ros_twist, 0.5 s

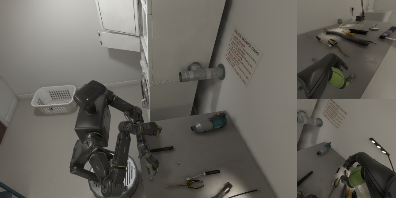R 419 -187 505, 30 7 -95, 92 25 30, 26, tips 15 26 124, 23 67 125, 7 67 125, -10 40 66, -22 39 59. L 397 -254 62, -18 -50 -85, -94 34 0, 13, tips 15 -27 124, 15 -66 125, 6 -44 75, -10 -40 66, -21 -39 59. Base. Camera 373 -818 1492, 2 68 -73, 100 -5 -2

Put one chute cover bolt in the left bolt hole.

right_twist: {linear: {x: 0.000, y: 0.000, z: 0.000}, angular: {x: 0.00, y: 0.00, z: 0.00}}
right_gripper: {position: 0.026}
right_thumb: {thumb_x: 0.000, thumb_y: 0.000, thumb_z: 0.000}
right_index: {index_x: 0.000, index_y: 0.000, index_z: 0.000}
right_middle: {middle_x: 0.000, middle_y: 0.000, middle_z: 0.000}
right_ring: {ring_x: 0.000, ring_y: 0.000, ring_z: 0.000}
right_little: {little_x: 0.000, little_y: 0.000, little_z: 0.000}
left_twist: {linear: {x: -0.009, y: -0.014, z: -0.072}, angular: {x: -0.01, y: 0.00, z: 0.17}}
left_gripper: {position: 0.013}
left_thumb: {thumb_x: 0.000, thumb_y: 0.000, thumb_z: 0.000}
left_index: {index_x: 0.000, index_y: 0.000, index_z: 0.000}
left_middle: {middle_x: 0.000, middle_y: 0.000, middle_z: 0.000}
left_ring: {ring_x: 0.000, ring_y: 0.000, ring_z: 0.000}
left_little: {little_x: 0.000, little_y: 0.000, little_z: 0.000}
cmd_vel: {linear: {x: 0.000, y: 0.000}, angular: {z: 0.000}}
